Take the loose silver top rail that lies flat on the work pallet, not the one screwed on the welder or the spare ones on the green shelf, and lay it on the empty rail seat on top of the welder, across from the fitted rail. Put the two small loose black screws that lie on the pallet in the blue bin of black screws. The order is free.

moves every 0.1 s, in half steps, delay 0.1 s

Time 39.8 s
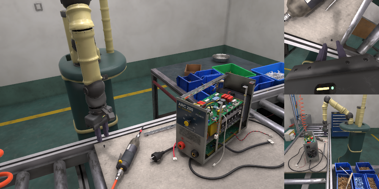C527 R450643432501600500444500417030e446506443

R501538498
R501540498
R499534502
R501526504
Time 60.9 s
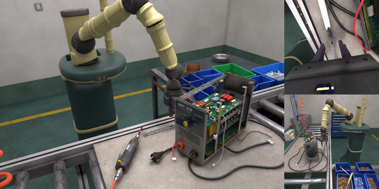C527 R527644461501600500534500406045e493515469

hold
hold
hold
hold
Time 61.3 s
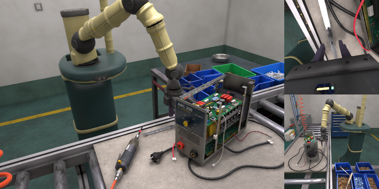C527 R527644461501600500534500406045e493515469

hold
hold
hold
hold
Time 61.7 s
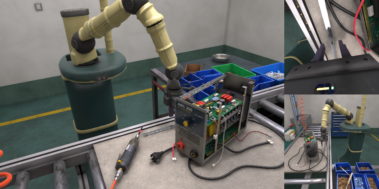C527 R527644461501600500534500406045e493515469

hold
hold
hold
hold
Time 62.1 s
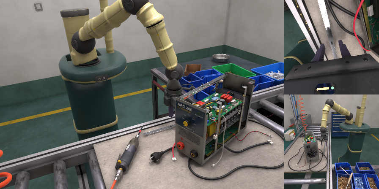C527 R527644461501600500534500406045e493515469

R501500503
hold
hold
hold
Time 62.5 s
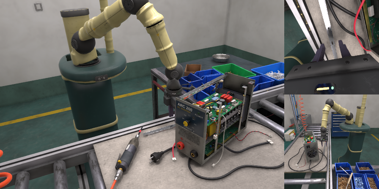C527 R527644461501600500535500406045e493515469

hold
hold
R500498500
hold
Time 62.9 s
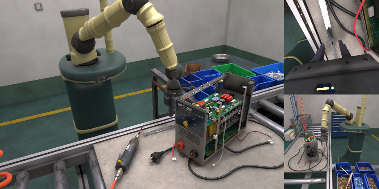C527 R527644461501600500535500406045e493515469

hold
hold
hold
hold
hold
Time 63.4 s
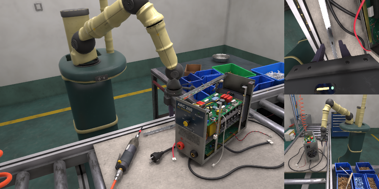C527 R527644461501600500535500406045e493515469

hold
hold
hold
hold
hold
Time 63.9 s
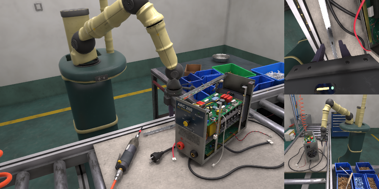C527 R527644461501600500535500406045e493515469

hold
R498512499
R498524499
R499532502
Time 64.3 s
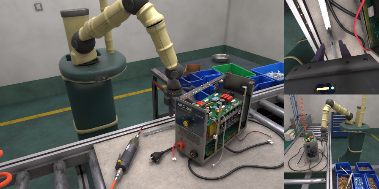C527 R527644461501600500535500406045e493516469

R499532502502500501500
R497528501
R498522499
R500516500
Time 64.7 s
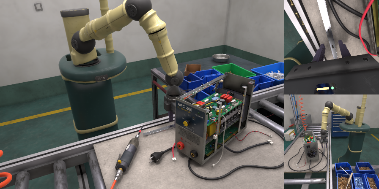C527 R527651461500600501535501406045e496521468

R499510502
R500504500
hold
R499500497
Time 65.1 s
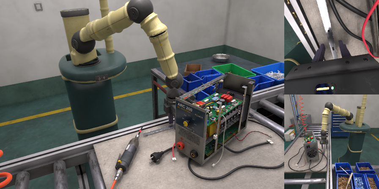C527 R527654461501600501535501406045e497523468

R498500499500500500460
R500500500500500500460
R500500500500500500460
R499498502500500500480
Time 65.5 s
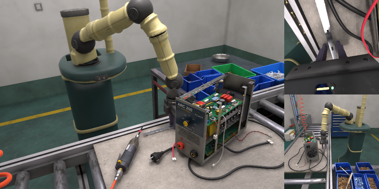C527 R527654461501600501534501406020e497523467

R501498503
R501492503
R501482503
R502468507
